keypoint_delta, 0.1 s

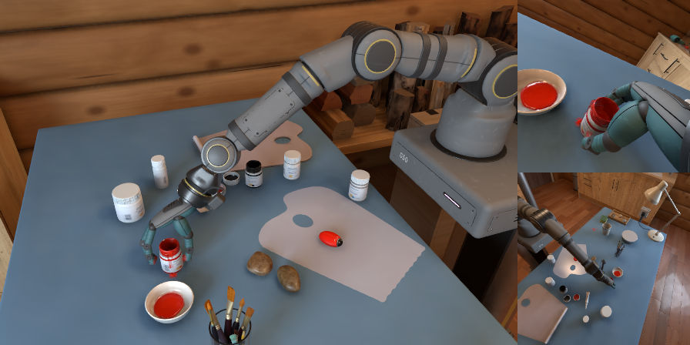R -166 572 542, 3 93 -35, -100 0 -8, 51, tips 13 7 104, 18 71 105, 4 71 105. Camera 1346, 0 57 82, 100 0 0

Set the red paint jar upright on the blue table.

R500497502508499500492499499t500495500i500506500m500506500
